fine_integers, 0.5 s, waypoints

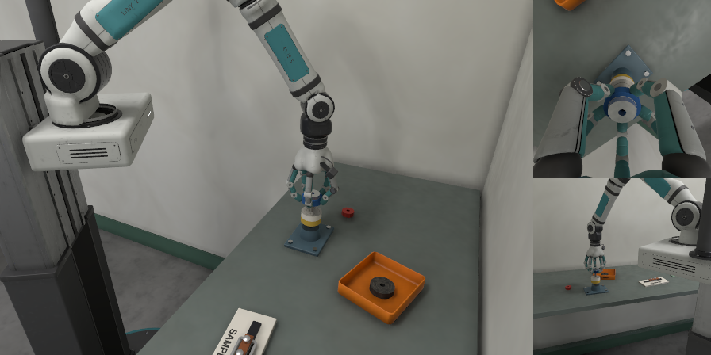R 586 -1 987, 0 0 -100, -74 67 0, 48, tips 0 -32 146, 31 -10 146, 19 26 146, -18 25 146, -31 -10 146. Base. Camera 373 -847 1501, 9 88 -47, 99 -11 -1
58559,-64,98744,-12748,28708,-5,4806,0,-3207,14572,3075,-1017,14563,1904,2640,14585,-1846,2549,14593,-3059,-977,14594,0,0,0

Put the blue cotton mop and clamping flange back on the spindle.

58598,-82,97579,-12735,28682,-11,3344,0,-1024,13461,139,99,12932,20,32,12891,24,-48,12795,35,-152,12894,11,6,-1
